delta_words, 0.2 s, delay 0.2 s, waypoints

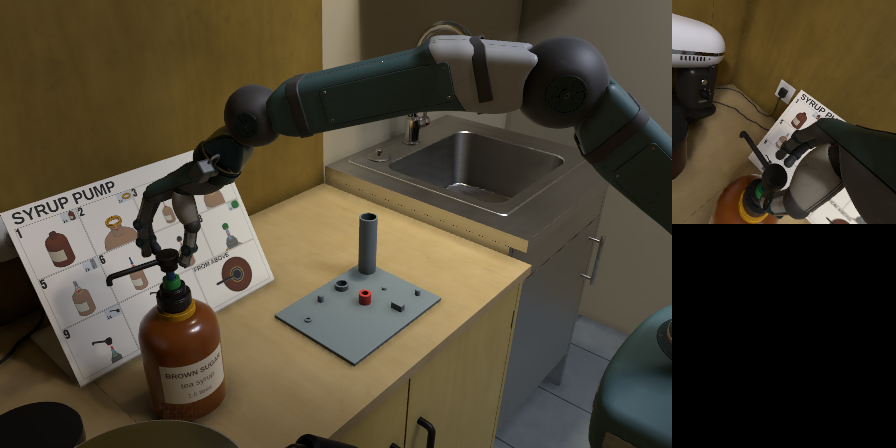R -233 435 717, -13 97 -22, -88 -1 48, 44, tips 15 17 124, 24 77 126, 6 76 125. Camera 1500, 0 48 88, 100 0 0

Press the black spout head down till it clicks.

R up 2 tipaway 0 open 4t500497500i500501500m500503500
